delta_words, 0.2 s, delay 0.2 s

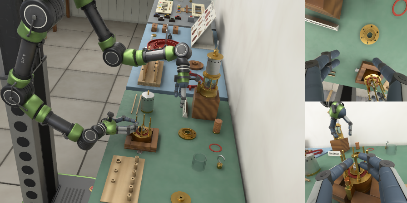R -13 937 1268, 96 1 29, 29 5 -96, 12, tips 0 -15 145, 12 14 147, -12 14 147. L 203 880 1411, 0 100 0, 10 0 -99, 74, tips 0 46 145, 12 -45 147, -12 -45 146. Base. Camera 1901, 4 54 84, 100 -8 0

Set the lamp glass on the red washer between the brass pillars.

R right 1 up 32 tipnear 1 ccw 3 tipleft 2 open 1i500501500m500500500 L right 0 open 1t500500500i500500500m500500500 B500500500
